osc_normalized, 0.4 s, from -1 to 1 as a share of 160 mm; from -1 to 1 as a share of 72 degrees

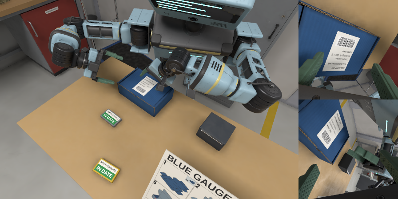R 340 -300 214, -29 84 -46, -50 28 82, 106. L 324 -148 167, -25 -50 -83, -21 -81 55, 84. Base. Camera 855 -63 712, -61 -10 -79, -19 98 3

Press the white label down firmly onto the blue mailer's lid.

[0.003, -0.007, 0.051, 0.000, 0.000, 0.000, -0.99, 0.012, 0.048, 0.066, 0.006, 0.000, 0.001, -0.99, 0.000, 0.000, 0.000]
